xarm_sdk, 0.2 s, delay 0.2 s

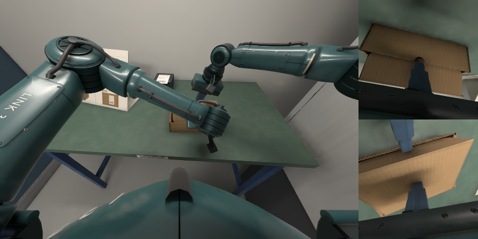R 532 -79 120, 9 27 -96, -2 96 27, 0. L 452 -76 90, 70 3 -71, -3 100 1, 0. Base. Head 0 46. Camera 110 0 447, 70 0 -72, 0 -100 0
right.set_servo_cartesian([532.4, -79.2, 119.9, 164.2, 5.3, 179.4])
right.set_gripper_position(0)
left.set_servo_cartesian([451.8, -76.3, 90.0, 179.3, 44.6, -178.8])
left.set_gripper_position(0)
base.move(0.0, 0.0, 0.0)
head.move(0.1, 45.7)

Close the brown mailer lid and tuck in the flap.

right.set_servo_cartesian([530.6, -79.3, 116.1, 164.2, 4.9, 179.5])
left.set_servo_cartesian([425.3, -44.8, 122.7, 179.4, 29.7, -178.4])
